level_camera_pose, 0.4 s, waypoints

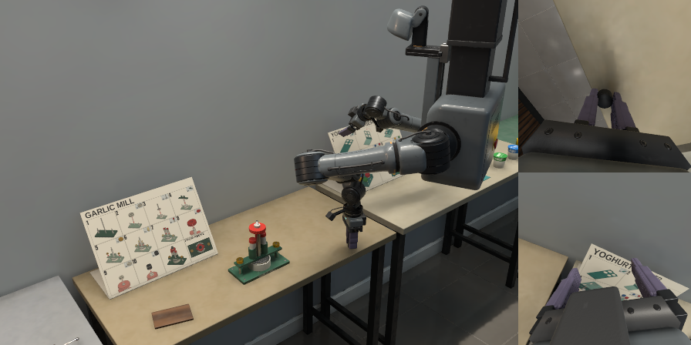R 344 779 2094, -41 58 70, 45 -54 71, 94. L 296 1066 1622, 0 100 0, -12 0 99, 27. Base. Camera 1919, -2 43 90, 100 4 0
R586695773459558570545446571094 L574767655500600500488500599027 B500500500

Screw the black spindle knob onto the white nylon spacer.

R586695774 L562757652500600500448500585000
